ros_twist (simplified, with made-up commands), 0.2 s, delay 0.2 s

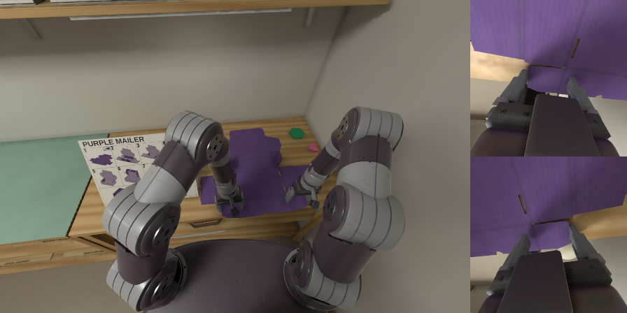R 360 -273 23, -2 7 -100, 12 -99 -7, 82. L 322 17 21, -5 -7 -100, 13 -99 6, 82. Base. Head 0 52. Camera 18 -2 757, 61 0 -79, 0 -100 0

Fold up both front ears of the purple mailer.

right_twist: {linear: {x: 0.004, y: -0.036, z: -0.021}, angular: {x: 0.00, y: 0.00, z: 0.00}}
right_gripper: {position: 0.080}
left_twist: {linear: {x: -0.006, y: 0.042, z: -0.021}, angular: {x: 0.00, y: 0.06, z: 0.01}}
left_gripper: {position: 0.080}
cmd_vel: {linear: {x: 0.000, y: 0.000}, angular: {z: 0.00}}
head: {pan: 0.00, tilt: 0.00}
